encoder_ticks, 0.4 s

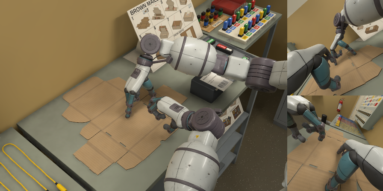R joints 73 20 -40 71 78 -87 -49, 771 -51 17, -19 2 -98, 12 99 0, 86, tips 22 -15 151, 21 129 153, 8 54 93. L joints 53 29 -61 124 -20 -82 65, 646 -7 61, 49 0 -87, -87 1 -49, 38, tips 22 -18 143, 22 -98 145, 8 -54 93. Torso joints 467. Base. Camera 141 670 952, 48 -56 -68, -76 -65 0
2878,2278,1590,2851,2935,1060,1492,86,22,-15,151,21,129,153,8,54,93,2655,2376,1355,3461,1816,1112,2790,38,22,-18,143,22,-98,145,8,-54,93,467,0,0,2048

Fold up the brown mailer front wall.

2875,2273,1582,2829,2928,1063,1482,71,18,-8,152,21,112,157,8,54,93,2655,2370,1384,3460,1978,1058,2744,38,22,-19,143,22,-99,145,8,-54,93,466,0,0,2048
